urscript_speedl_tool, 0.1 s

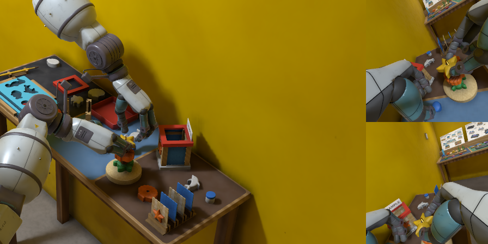R -68 1045 1350, 55 60 58, 72 -1 -69, 14, tips 22 32 153, 24 80 155, 9 54 89. L -41 1083 1459, 0 100 0, -90 0 43, 34, tips 22 -31 153, 34 -85 155, 9 -85 155. Base. Camera 1166, 6 58 81, 100 -10 0

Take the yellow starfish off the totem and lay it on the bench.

speedl(in_tool([0.076, 0.001, -0.057, 0.00, 0.00, 0.00]), a=5) # right
rq_move(254) # right
set_thumb([0.001, 0.012, -0.002]) # right
set_index([0.002, -0.010, -0.002]) # right
set_middle([0.000, 0.000, -0.013]) # right
speedl(in_tool([0.000, 0.000, 0.000, 0.00, 0.00, 0.00]), a=5) # left
rq_move(183) # left
set_thumb([0.000, 0.000, 0.000]) # left
set_index([0.000, 0.000, 0.000]) # left
set_middle([0.000, 0.000, 0.000]) # left
set_base([0.000, 0.000, 0.00])
